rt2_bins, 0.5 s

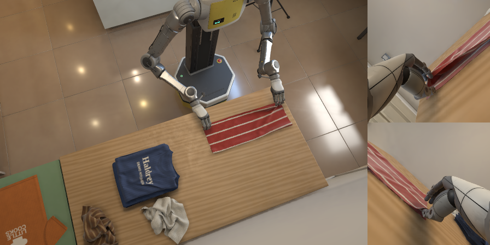R 601 -327 833, 61 -5 -79, 79 11 61, 24, tips 15 31 134, 25 70 135, 7 71 135, -11 71 131. L 643 164 831, 61 -5 -79, -76 24 -60, 24, tips 15 -31 134, 25 -71 135, 6 -71 135, -11 -71 131. Base. Camera 1038 -688 2459, -30 14 -94, 41 91 0

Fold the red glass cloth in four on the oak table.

0 102 131 127 128 133 128 191 128 128 128 128 128 128 128 129 128 128 128 128 102 130 127 129 132 128 190 128 128 128 128 127 128 128 128 128 128 128 128 128 128 128
